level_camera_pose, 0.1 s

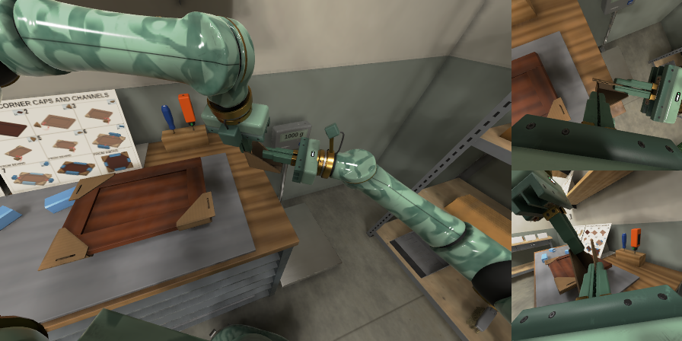R 31 277 339, -95 1 30, 29 -12 95, 2. L -23 243 318, 12 93 36, 95 0 -31, 2. Base. Head 12 45. Camera 492, 0 71 71, 100 0 0
R508569335405501530529488595002 L494561329512593536595500469002 B500500500 E500500

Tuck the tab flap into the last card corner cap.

R508569335405500530529474592000 L495562331512593536595500469000
